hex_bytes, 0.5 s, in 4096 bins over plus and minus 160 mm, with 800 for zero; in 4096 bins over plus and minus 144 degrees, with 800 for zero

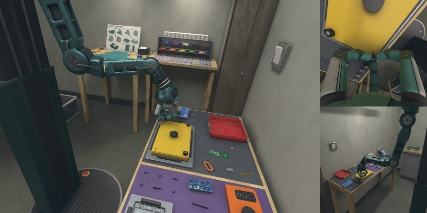R 45 419 658, 0 100 -1, -98 0 18, 11, tips 0 -14 135, 12 7 136, -11 6 136. Base. Camera 1305, 3 48 88, 100 -6 0

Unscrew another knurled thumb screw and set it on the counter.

72B80D768800800800FFF800800800800800800800800800800800800
